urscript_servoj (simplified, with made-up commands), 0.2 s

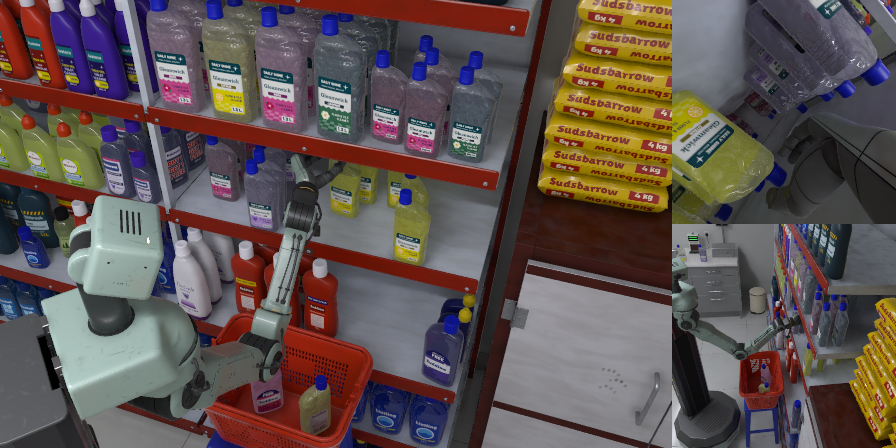R joints -38 41 96 22 -46 -107, 706 522 1267, 96 27 8, -28 96 0, 52, tips 19 20 148, 28 92 150, 5 91 150, -16 92 146. Torso joints 609. Base. Camera -6 -753 2247, 38 67 -64, 87 -50 0
servoj([-0.6599, 0.7171, 1.6823, 0.3772, -0.7943, -1.8727])
rq_move(140)
set_thumb([0.019, 0.020, 0.148])
set_index([0.028, 0.092, 0.150])
set_middle([0.005, 0.091, 0.150])
set_ring([-0.016, 0.092, 0.146])
set_torso([0.609])
set_base([0.000, 0.000, 0.0000])

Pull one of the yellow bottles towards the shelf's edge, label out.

servoj([-0.6522, 0.7520, 1.6140, 0.3931, -0.7703, -1.8871])
rq_move(162)
set_thumb([0.019, 0.025, 0.148])
set_index([0.028, 0.086, 0.150])
set_middle([0.005, 0.085, 0.149])
set_ring([-0.016, 0.087, 0.146])
set_base([0.000, 0.000, -0.0003])
